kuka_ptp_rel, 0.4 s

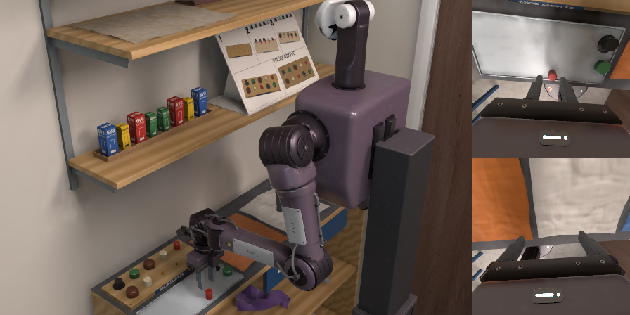R joints -6 -8 20 104 -45 -97 24, 391 -265 922, 0 0 -100, 0 -100 0, 110. L joints -18 0 0 107 -10 -88 11, 355 211 886, 1 0 -100, 0 -100 0, 35. Torso joints 916. Base. Camera -575 1154 1966, 58 -68 -45, -76 -64 -1

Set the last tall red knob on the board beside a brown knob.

R: PTP_REL {A1 -0.05, A2 -0.03, A3 0.06, A4 0.06, A5 -0.02, A6 0.03, A7 -0.04}
L: PTP_REL {A1 -0.43, A2 1.52, A3 -1.75, A4 -4.98, A5 0.88, A6 5.56, A7 1.19}
